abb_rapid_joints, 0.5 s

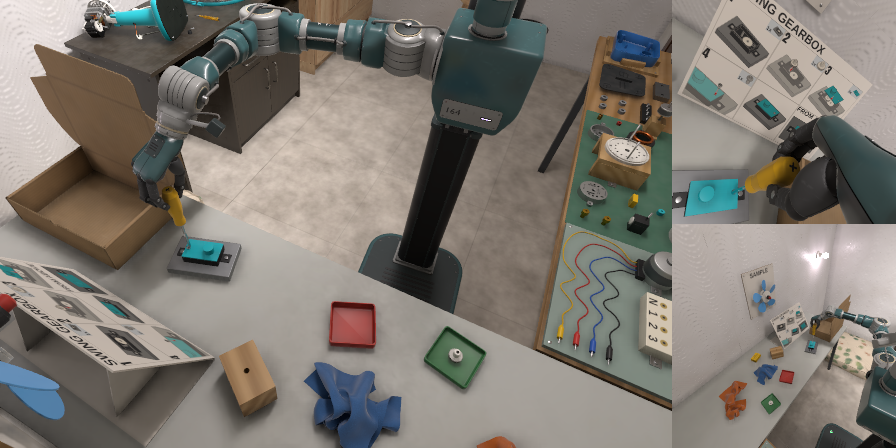R joints 80 84 -76 89 -106 59 -155, 543 -512 994, 2 1 -100, 96 -28 1, 19, tips 16 27 124, 24 63 125, 6 60 125, -10 43 55, -22 41 50. Torso joints 671. Base. Camera 1000 -4 1645, -62 -20 -76, -36 93 5
MoveAbsJ [80.4,84.0,-76.4,89.0,-105.5,58.8,-154.8], vmax, fine, tool0;
g_MoveTo 19.3;
Set_thumb [15.7,27.1,124.0];
Set_index [23.7,62.7,125.2];
Set_middle [6.2,60.2,124.8];
Set_ring [-10.1,42.8,55.4];
Set_little [-22.1,41.5,50.5];
Set_torso [670.9];
Set_base [0.0,0.0,0.0];

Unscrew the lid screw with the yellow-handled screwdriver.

MoveAbsJ [81.6,77.7,-76.4,93.3,-127.0,82.3,-107.7], vmax, fine, tool0;
g_MoveTo 4.1;
Set_thumb [18.3,47.2,118.3];
Set_index [21.1,47.6,120.0];
Set_middle [6.3,57.1,124.1];
Set_ring [-10.4,42.2,55.8];
Set_little [-21.7,41.5,50.4];
Set_torso [671.9];
